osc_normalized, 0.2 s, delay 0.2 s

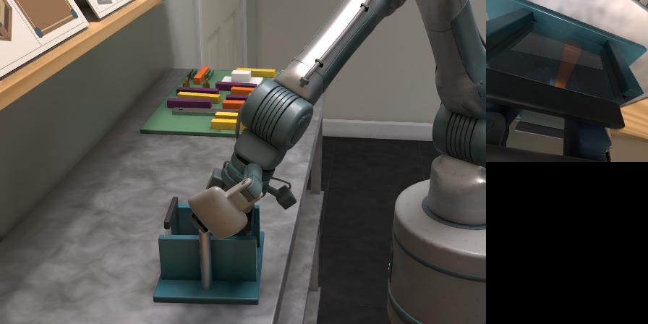R 325 548 31, 39 16 -91, -39 92 0, 28. Base. Camera -118 1296 574, 41 -81 -41, -90 -44 -2

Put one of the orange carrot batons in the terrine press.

[0.000, -0.005, 0.009, 0.000, 0.000, 0.000, 0.47, 0.000, 0.000, 0.000]
